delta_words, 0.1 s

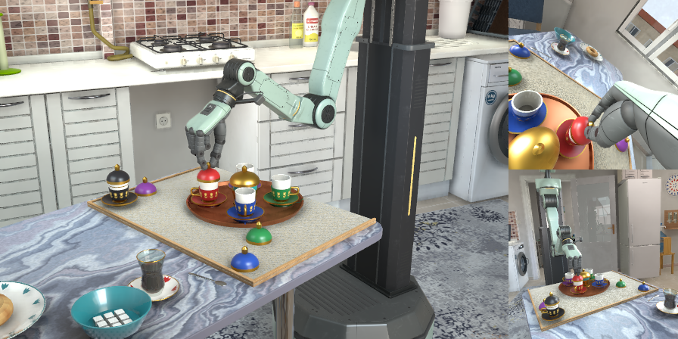R -126 542 1599, -3 100 -2, -75 -3 -66, 1, tips 19 41 148, 22 69 150, 8 54 76, -13 52 67. Base. Camera 671, 0 33 94, 100 0 0

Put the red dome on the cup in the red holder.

R down 5 tipaway 0 open 1t500499500i500501500m500499500r500500500 B500500500
